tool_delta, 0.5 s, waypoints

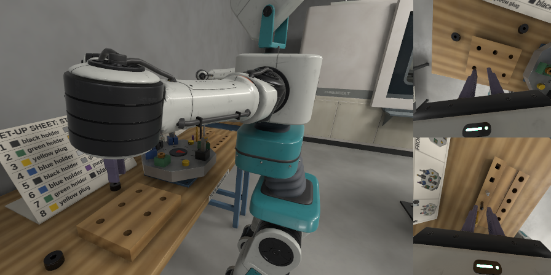R -27 337 1170, -1 100 1, 99 1 -16, 28. L -227 280 474, 0 100 0, 2 0 100, 30. Base. Camera 472, 1 35 94, 100 -2 0

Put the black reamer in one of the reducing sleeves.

R496499578499499500500 L500500500 B500500500
